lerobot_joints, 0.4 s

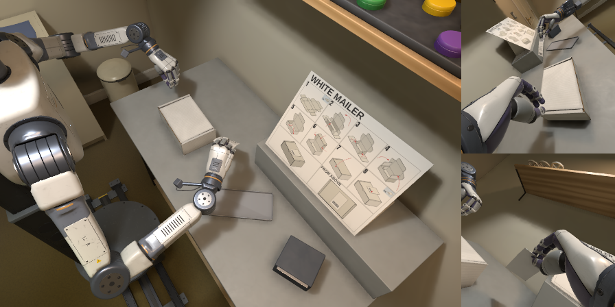R joints -9 35 0 106 134 -30 -96, 527 -229 177, 69 55 -47, 37 30 88, 0, tips 15 43 123, 24 54 125, 5 52 125, -10 43 56, -22 42 51. L joints 37 49 -38 106 85 -63 -33, 515 161 161, 6 -16 -98, -37 91 -18, 3, tips 15 -38 124, 23 -56 125, 6 -56 125, -10 -40 66, -22 -39 59. Torso joints 746. Base. Camera 218 -744 997, 31 47 -82, 84 -55 0
{"right_j1.pos": -8.8, "right_j2.pos": 34.6, "right_j3.pos": 0.4, "right_j4.pos": 105.9, "right_j5.pos": 134.1, "right_j6.pos": -30.2, "right_j7.pos": -96.3, "right_grip.pos": 0, "right_thumb_x.pos": 15.1, "right_thumb_y.pos": 43.2, "right_thumb_z.pos": 123.4, "right_index_x.pos": 23.8, "right_index_y.pos": 54.3, "right_index_z.pos": 125.0, "right_middle_x.pos": 5.5, "right_middle_y.pos": 52.4, "right_middle_z.pos": 125.0, "right_ring_x.pos": -10.4, "right_ring_y.pos": 42.9, "right_ring_z.pos": 56.4, "right_little_x.pos": -21.7, "right_little_y.pos": 41.8, "right_little_z.pos": 51.4, "left_j1.pos": 36.8, "left_j2.pos": 48.7, "left_j3.pos": -38.5, "left_j4.pos": 106.0, "left_j5.pos": 84.6, "left_j6.pos": -63.1, "left_j7.pos": -32.9, "left_grip.pos": 3, "left_thumb_x.pos": 15.2, "left_thumb_y.pos": -37.7, "left_thumb_z.pos": 124.5, "left_index_x.pos": 23.4, "left_index_y.pos": -55.6, "left_index_z.pos": 125.1, "left_middle_x.pos": 6.2, "left_middle_y.pos": -55.7, "left_middle_z.pos": 124.7, "left_ring_x.pos": -9.9, "left_ring_y.pos": -40.3, "left_ring_z.pos": 65.9, "left_little_x.pos": -21.5, "left_little_y.pos": -39.4, "left_little_z.pos": 59.4, "t1.pos": 745.9, "forward.pos": 0.0, "left.pos": 0.0, "turn_left.pos": 0.0}

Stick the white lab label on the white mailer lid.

{"right_j1.pos": -9.0, "right_j2.pos": 34.4, "right_j3.pos": 0.9, "right_j4.pos": 105.5, "right_j5.pos": 134.5, "right_j6.pos": -30.9, "right_j7.pos": -96.5, "right_grip.pos": 0, "right_thumb_x.pos": 15.1, "right_thumb_y.pos": 60.2, "right_thumb_z.pos": 115.4, "right_index_x.pos": 21.9, "right_index_y.pos": 45.7, "right_index_z.pos": 121.6, "right_middle_x.pos": 5.1, "right_middle_y.pos": 42.6, "right_middle_z.pos": 119.4, "right_ring_x.pos": -10.6, "right_ring_y.pos": 43.2, "right_ring_z.pos": 56.1, "right_little_x.pos": -21.3, "right_little_y.pos": 41.8, "right_little_z.pos": 51.3, "left_j1.pos": 37.2, "left_j2.pos": 48.4, "left_j3.pos": -38.8, "left_j4.pos": 106.2, "left_j5.pos": 83.9, "left_j6.pos": -63.3, "left_j7.pos": -32.2, "left_grip.pos": 3, "left_thumb_x.pos": 15.2, "left_thumb_y.pos": -37.3, "left_thumb_z.pos": 123.8, "left_index_x.pos": 23.4, "left_index_y.pos": -55.8, "left_index_z.pos": 125.2, "left_middle_x.pos": 6.2, "left_middle_y.pos": -55.8, "left_middle_z.pos": 124.8, "left_ring_x.pos": -10.2, "left_ring_y.pos": -40.4, "left_ring_z.pos": 66.5, "left_little_x.pos": -21.2, "left_little_y.pos": -39.4, "left_little_z.pos": 60.2, "t1.pos": 745.9, "forward.pos": -1.4, "left.pos": 49.0, "turn_left.pos": 2.3}
